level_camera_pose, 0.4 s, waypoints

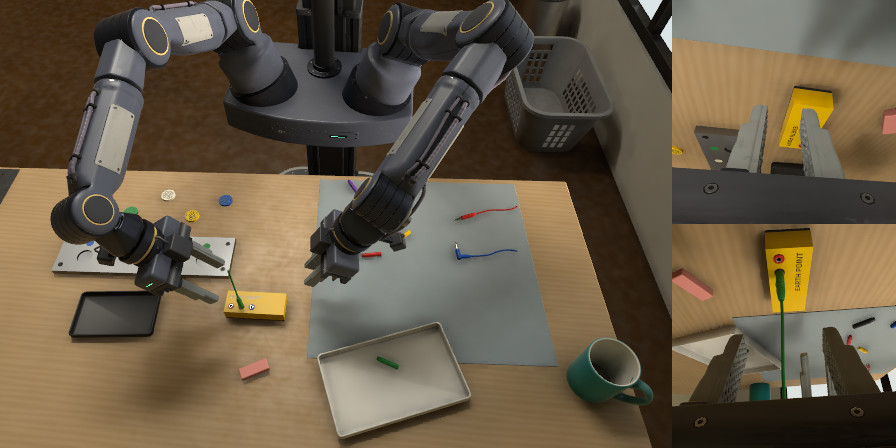R -207 701 397, 62 79 0, 1 -1 100, 57. L -45 745 436, -50 86 -1, 2 0 -100, 24. Camera 825, 0 81 59, 100 0 0
R448675349562579500501499600057 L489686359450586499502500400024

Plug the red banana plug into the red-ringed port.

R457672350519598500503499600065 L522685378451587493513500401024
